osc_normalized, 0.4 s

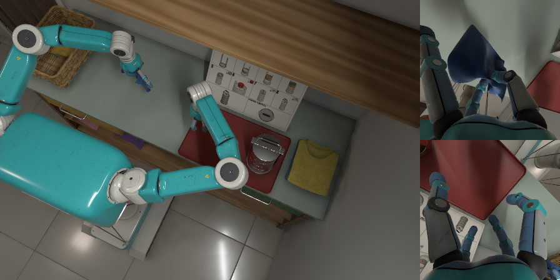R 404 -344 189, 1 0 -100, 19 98 0, 79, tips 0 -87 115, 44 0 123, 0 5 122, -45 0 123. L 485 -10 201, 10 1 -100, 91 -40 9, 3, tips 0 6 122, 96 0 109, 0 -10 124, -95 0 109. Base. Camera -44 -583 1330, 31 14 -94, 40 -92 0

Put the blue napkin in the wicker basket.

[0.000, 0.000, 0.000, 0.000, 0.000, 0.000, -0.27, 0.000, 0.000, 0.000, 0.000, 0.000, 0.000, 0.000, 0.000, 0.000, 0.000, 0.000, 0.000, 0.011, 0.191, 0.128, 0.032, -0.038, -0.269, 1.00, 0.000, 0.000, 0.000, 0.000, 0.000, 0.000, 0.000, 0.000, 0.000, 0.000, 0.000, 0.000, 0.000, 0.000, 0.000]
